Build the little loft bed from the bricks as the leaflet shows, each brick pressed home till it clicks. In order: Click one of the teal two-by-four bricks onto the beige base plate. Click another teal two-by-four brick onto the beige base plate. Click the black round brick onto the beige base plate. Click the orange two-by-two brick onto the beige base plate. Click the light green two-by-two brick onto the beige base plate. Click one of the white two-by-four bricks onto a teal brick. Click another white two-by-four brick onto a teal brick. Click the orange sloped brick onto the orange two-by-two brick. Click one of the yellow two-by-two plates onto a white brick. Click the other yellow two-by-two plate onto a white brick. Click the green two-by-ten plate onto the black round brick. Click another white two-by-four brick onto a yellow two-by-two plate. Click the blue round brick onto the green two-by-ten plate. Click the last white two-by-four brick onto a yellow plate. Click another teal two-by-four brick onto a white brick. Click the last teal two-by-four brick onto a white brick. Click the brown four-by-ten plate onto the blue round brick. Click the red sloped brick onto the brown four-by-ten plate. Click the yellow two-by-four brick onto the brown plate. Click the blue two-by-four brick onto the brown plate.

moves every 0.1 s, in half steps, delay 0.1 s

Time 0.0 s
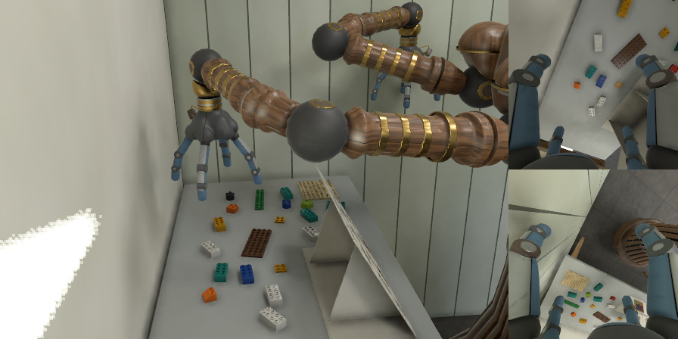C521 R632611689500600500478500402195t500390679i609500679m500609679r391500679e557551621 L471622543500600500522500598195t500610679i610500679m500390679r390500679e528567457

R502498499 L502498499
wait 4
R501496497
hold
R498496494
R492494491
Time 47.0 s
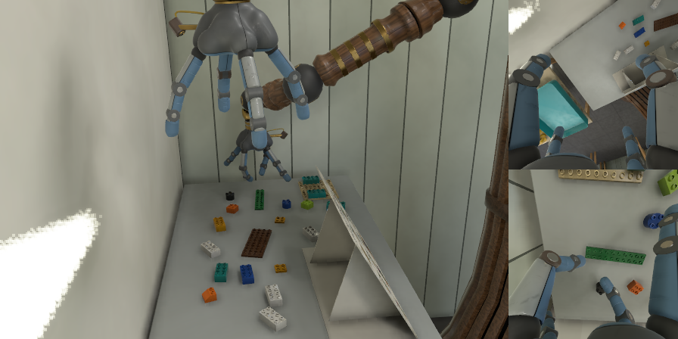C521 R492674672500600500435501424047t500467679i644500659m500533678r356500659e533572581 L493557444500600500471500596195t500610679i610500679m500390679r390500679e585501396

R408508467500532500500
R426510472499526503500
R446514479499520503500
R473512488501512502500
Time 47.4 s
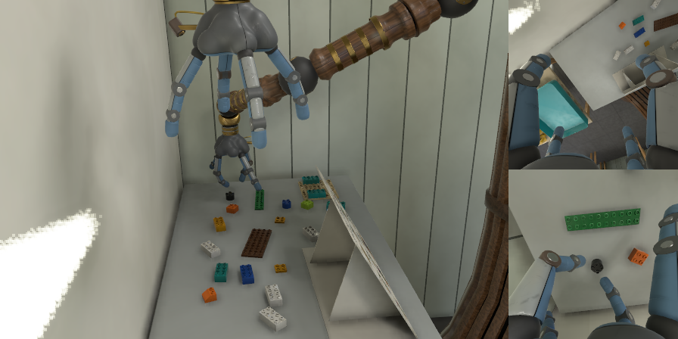C521 R473677666501600500420501440047t500467679i644500659m500533678r356500659e530568586 L493557444500600500471500596195t500610679i610500679m500390679r390500679e585501395

R491506495
R501502497
R504500498
hold
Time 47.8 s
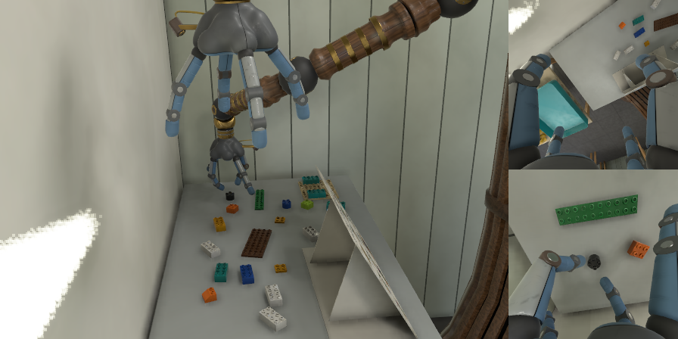C521 R471679665501600500418501443047t500467679i644500659m500533678r356500659e530568589 L493556444500600500471500596195t500610679i610500679m500390679r390500679e585501395

hold
hold
R502498499
hold
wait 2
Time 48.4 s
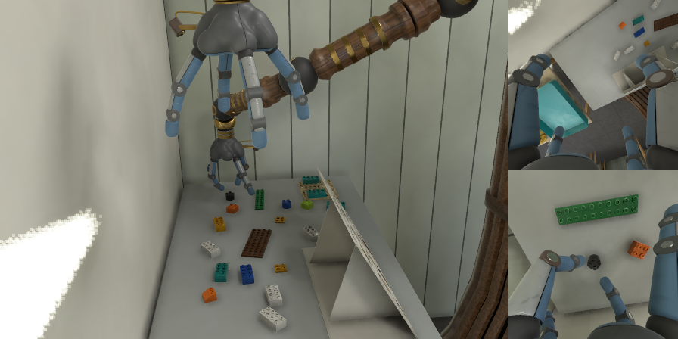C521 R471679665500600500418501443047t500467679i644500659m500533678r356500659e530569589 L493557444500600500471500596195t500610679i610500679m500390679r390500679e585501395

R503502497
R502510495
R501518497
R501522497
R501524497
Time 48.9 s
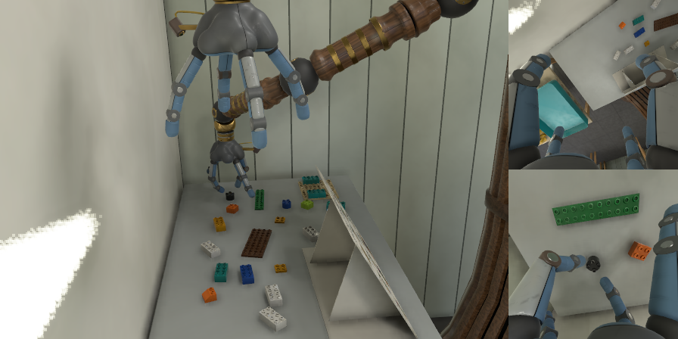C521 R470682664501600500418501443047t500467679i644500659m500533678r356500659e531570590 L493557444500600500471500596195t500610679i610500679m500390679r390500679e585501395

R503522497
R504516498
R504508498501502502500
R502502499
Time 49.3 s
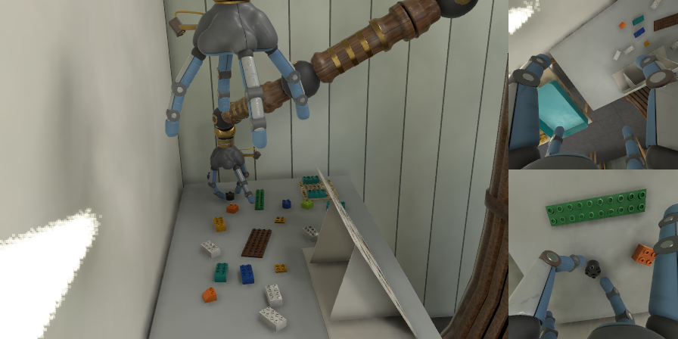C521 R470687664501600500418501443047t500467679i644500659m500533678r356500659e532572593 L493557444500600500471500596195t500610679i610500679m500390679r390500679e585501395

hold
hold
hold
R504498498t500505500i502500498m500496501
hold
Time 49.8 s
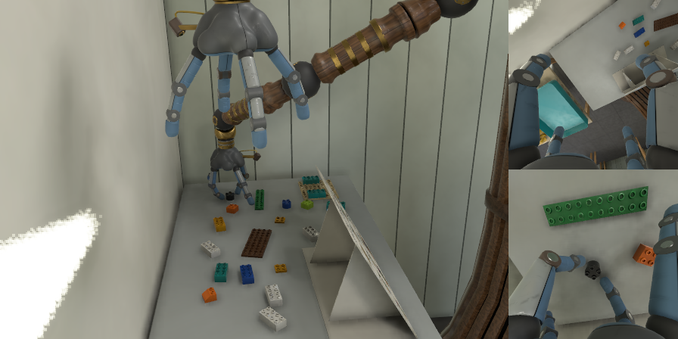C521 R470688664500600500418500443046t500467679i644500659m500533678r356500659e533572593 L493557444500600500471500596195t500610679i610500679m500390679r390500679e585501395

Rt500505500m500495500
Rt500505500m500494500
Rt500505500m500494500
Rt500505500m500494500
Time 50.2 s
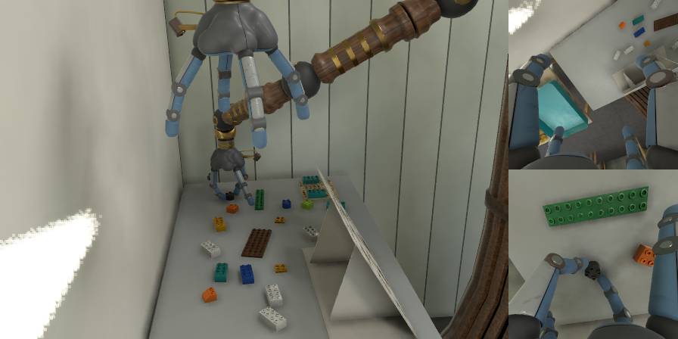C521 R470688664500600500418500443033t500474679i643500660m500527679r356500659e533573593 L493557444500600500471500596195t500610679i610500679m500390679r390500679e585501395

Rt500505500m500494500
Rt500504498i502500498m500493497r499500499
R504490498t500511493i499500501m500482489r502500501
R504482498t500519488i495500504m500471481r506500505
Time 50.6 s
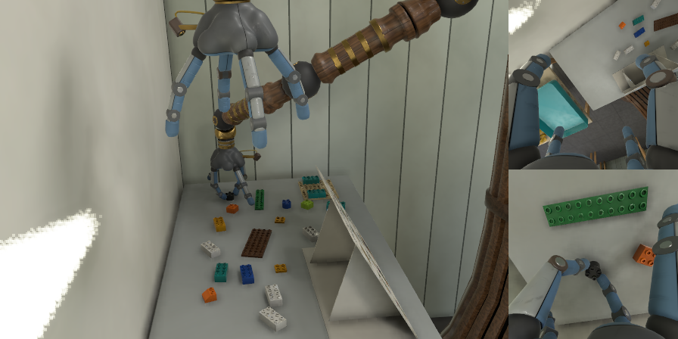C521 R470688664500600500418500443027t500477679i643500661m500524680r356500660e533572593 L493557444500600500471500596195t500610679i610500679m500390679r390500679e585501395

R502470499t500521487i492500506m500471481r508500506e497496495
R502462499i491500506r506500505
R506468499t500520488i492500506r504500503
R508478498i492500505r502500501
